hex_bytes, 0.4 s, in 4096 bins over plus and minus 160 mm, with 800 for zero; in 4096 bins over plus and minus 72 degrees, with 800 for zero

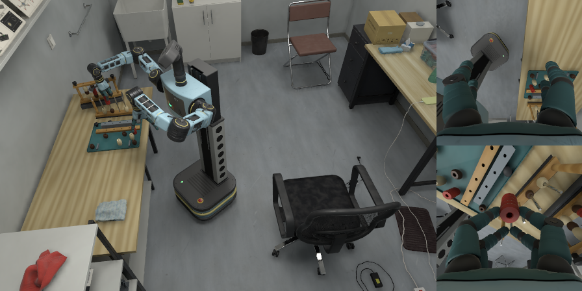R -824 1259 1653, 6 100 6, -70 0 71, 25, tips 18 -20 131, 19 21 131, -19 8 127, -19 -8 127. L -465 1135 1203, 0 100 0, -100 0 -8, 112, tips 19 66 131, 19 -66 131, -19 -66 131, -19 66 131. Base. Camera 2262, -4 74 68, 100 5 0

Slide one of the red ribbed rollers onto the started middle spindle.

79B91E78682E8019AFE9E800800800800800800800800800800800800800800800800800800000800800800800800800800800800800800800800800800
